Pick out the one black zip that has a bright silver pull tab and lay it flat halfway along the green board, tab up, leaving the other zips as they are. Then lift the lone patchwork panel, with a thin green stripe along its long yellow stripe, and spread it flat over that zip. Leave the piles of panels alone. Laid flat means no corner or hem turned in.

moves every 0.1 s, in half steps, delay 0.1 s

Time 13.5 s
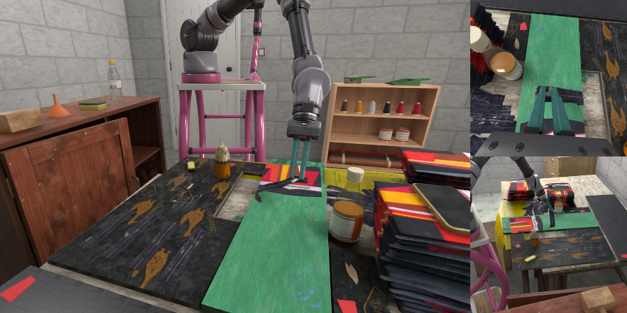C520 R541570392483586452406499533011e531433476

R542568487
R529558491
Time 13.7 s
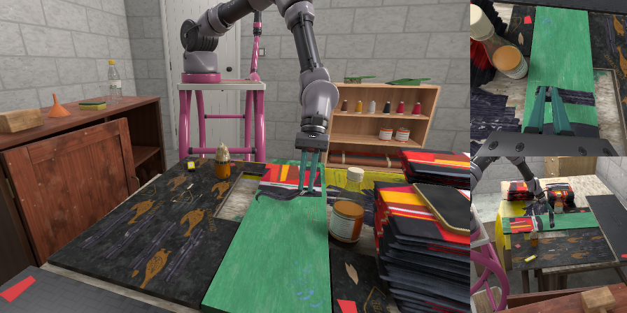C520 R546577390483586452406499533011e533442473

R517546495
R508532499
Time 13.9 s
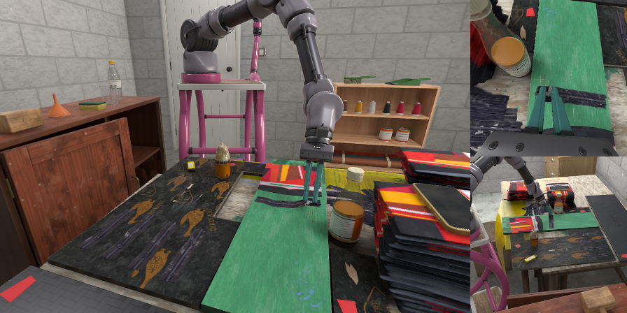C520 R549583389483586452406499533011e534449472

R504522500
R503510501
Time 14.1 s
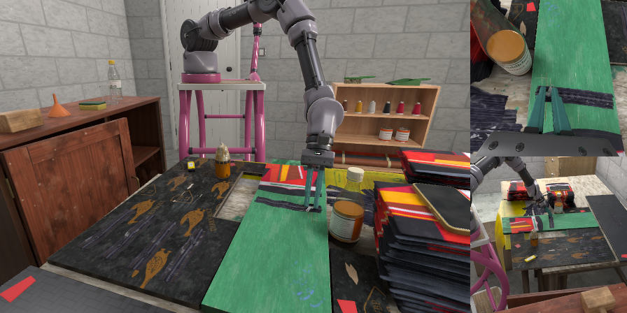C520 R550587389483586452405499533011e535454471

hold
hold
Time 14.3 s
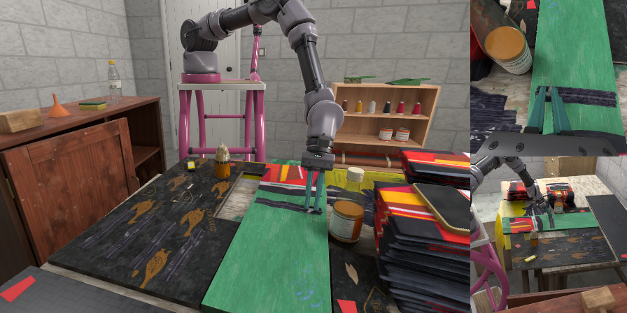C520 R550588389483586452405499533011e535455471

R498496501
R498496501499500498509
R498496501497500499500
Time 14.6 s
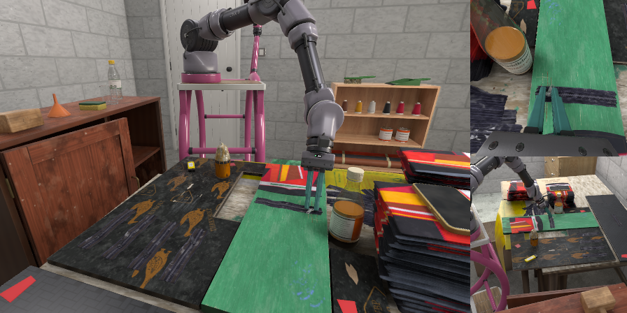C520 R550588389483586452405500533011e535455471

R501496502496500501500
R501496502496500501500
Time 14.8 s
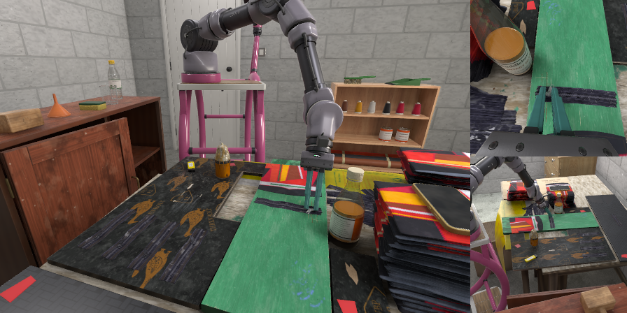C520 R550588389483586451405500533017e536455472

hold
R499488503
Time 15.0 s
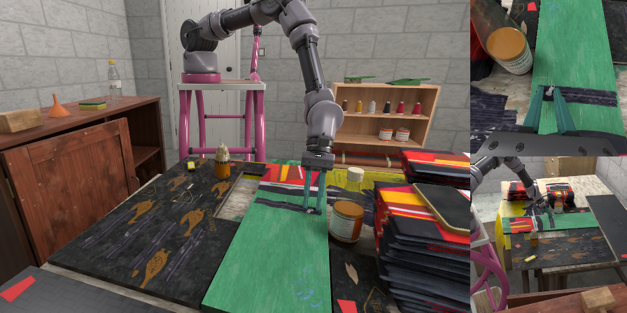C520 R550588389483585450405500533020e537455473

R500478504502500499500
R499460507
